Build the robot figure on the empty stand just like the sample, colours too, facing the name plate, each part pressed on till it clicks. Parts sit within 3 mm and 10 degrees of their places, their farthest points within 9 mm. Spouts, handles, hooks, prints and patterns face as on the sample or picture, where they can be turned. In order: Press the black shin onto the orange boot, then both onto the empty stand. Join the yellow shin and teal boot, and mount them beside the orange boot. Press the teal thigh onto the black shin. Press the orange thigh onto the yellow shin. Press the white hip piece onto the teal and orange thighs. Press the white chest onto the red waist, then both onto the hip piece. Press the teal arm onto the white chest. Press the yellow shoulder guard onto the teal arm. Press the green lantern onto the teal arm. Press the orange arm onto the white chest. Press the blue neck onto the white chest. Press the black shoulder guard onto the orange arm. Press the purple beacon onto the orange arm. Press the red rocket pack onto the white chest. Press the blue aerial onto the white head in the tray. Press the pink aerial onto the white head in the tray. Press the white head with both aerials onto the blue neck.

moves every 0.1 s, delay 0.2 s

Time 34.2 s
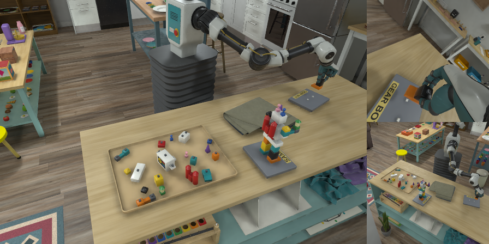C538 R692673565498600501581501558024t516526624i525565625m506566625r490543556l478542551e595633554

R497511501
hold
hold
hold
R498500500501501499500
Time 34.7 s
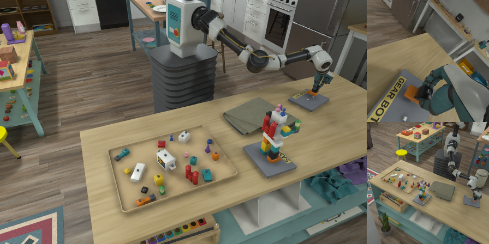C538 R691679565498600502579500561024t516526624i525565625m506566625r490543556l478542551e594634554

R498503500501502499500
R497505499
R498505500
R498504500
R498504501
R498503501
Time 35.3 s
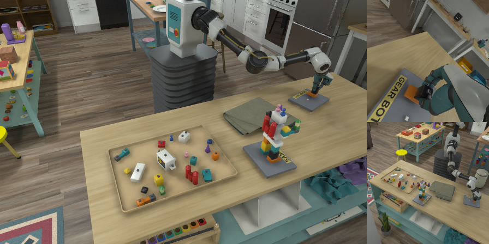C538 R691682565499600503580499559024t516526624i525565625m506566625r490543556l478542551e593635554

R498503501
Rt504523493i497487495m500490496
R498500500
hold
hold
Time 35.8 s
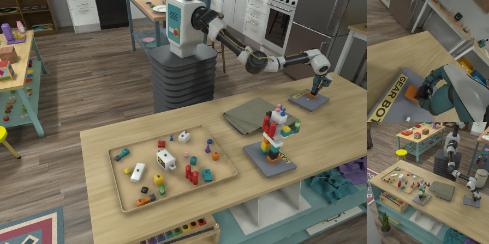C538 R691684565499600503580499559024t516526624i524565625m506565625r490543556l478542551e593636554

hold
R498502500
R498504500t501523493i498487496m499491497
R498506501
R497507501
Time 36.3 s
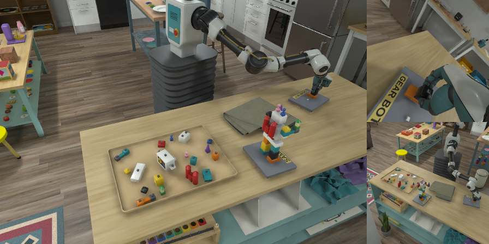C538 R691684565499600503580499559024t517526624i523565625m507565625r490543556l478542551e594636554

R497508500
R498508500
hold
hold
R497509501t501526491i499486495m500490496
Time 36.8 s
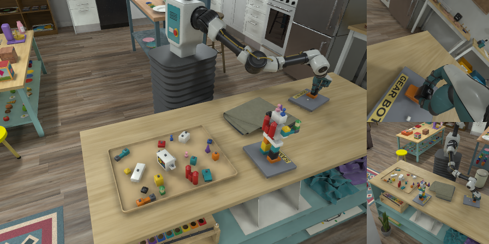C538 R691684565500600503580499559024t517526624i523565625m506565625r490543556l478542551e594636554

R497511501t501529490i499484495m500488496
Rt502530489i499485496m500487495
hold
hold
R498506500
R499502500t501527491i498486496m499488495
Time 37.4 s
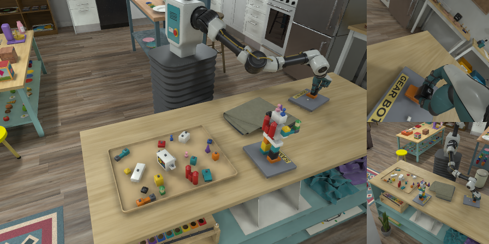C538 R691684565500600503580498559024t517527624i524566625m507565625r490543556l478542551e593636554

R499499500t501525492
R499497500i498487496m499489496
R499496500t500524492
Ri498488496
hold
hold
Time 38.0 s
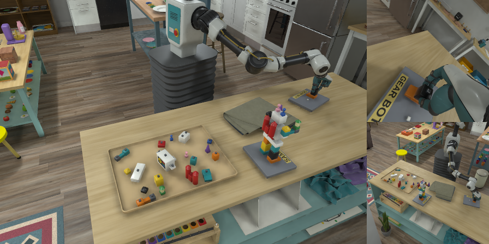C538 R691684565498600503580499559024t517526624i524566625m507565625r490543556l478542551e593636554

R499495500t500523493m499490496
hold
hold
R498498501
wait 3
Rt500514496i499493498m500494498
Rt500503500i500499500m500499500
Rt500498500i500502500m500502500
Rt500497500i500504500m500504500
R498498500t500493500i500508500m500509500r500499501l500499501
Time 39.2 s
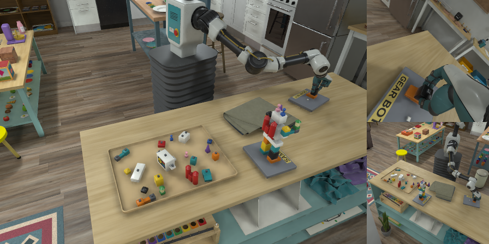C538 R691684565499600503580499559027t517524625i524567626m506566625r490543556l478542551e593636554

Rt499493500r500500503
Rt499496500r500498506l501498505
Rt499500500r500499504l501499504
Rr500498506l501498504
Rr500499505l500499505
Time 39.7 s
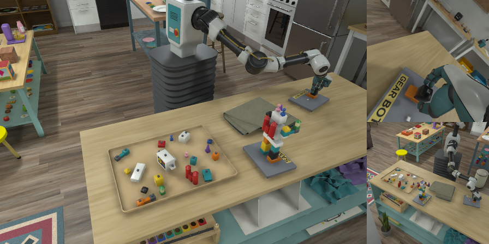C538 R691684565499600503580499559042t516518624i524574626m506575625r490541561l478540555e593636554

R498494500r500498503
R498485500r500500502
R499474500500501500500
R498464501500502501500
R498457502499505502500
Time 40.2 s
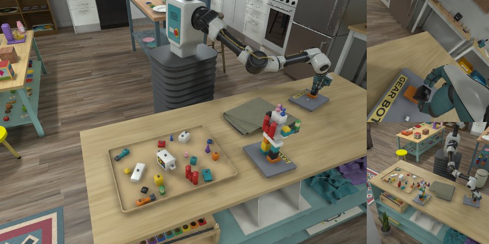C538 R691679565499600503581499559041t516519625i524574626m506575625r490540566l478539559e593634552

R498453503497510504500
R498452502496515505500
R498455502496517504500
R498458500496518503500
R497462499496519501500
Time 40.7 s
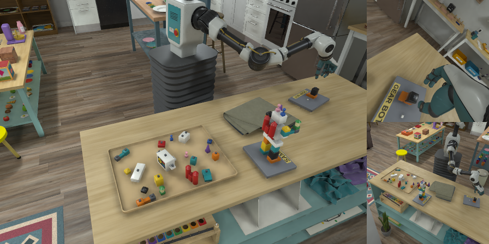C538 R691658565493600499590507543041t516519625i524574626m506575625r490540566l478539560e596629551

R496463498497519500500
R496464497498519499500
R495465497499519498500
R495466497499519497500
R494467496499518497500
